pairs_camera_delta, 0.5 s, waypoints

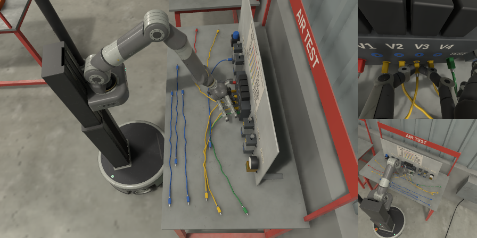R 310 -105 1532, 71 46 54, -11 82 -56, 6, tips 0 -17 175, 30 126 155, 0 13 177, -30 123 159. Base. Camera 1368, -8 -49 -87

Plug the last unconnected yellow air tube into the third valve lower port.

position x=+16 y=+1 z=+0 rotation rx=-0.1 ry=+0.1 rz=-0.1 grip=-6 thumb thumb_x=+0 thumb_y=+29 thumb_z=-16 middle middle_x=+0 middle_y=-43 middle_z=-27 ring ring_x=+0 ring_y=+0 ring_z=+0 | base forward=+0 left=+0 turn_left=+0.0
